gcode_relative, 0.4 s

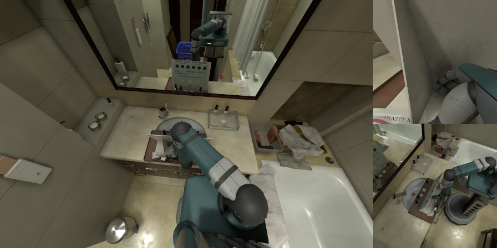R 388 388 808, 3 78 -63, 100 2 7, 72, tips 15 3 124, 21 90 125, 4 90 125. Base. Head 8 55. Camera 12 183 1754, 57 8 -82, 14 -99 0

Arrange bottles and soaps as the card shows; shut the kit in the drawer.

G91 G1 X2.6 Y1.0 Z1.5 A0.0 B0.0 C0.0 S81.3
M100 (thumb) 0.0 -4.5 0.0
M100 (index) 0.1 4.6 0.0
M100 (middle) 0.0 4.6 0.0
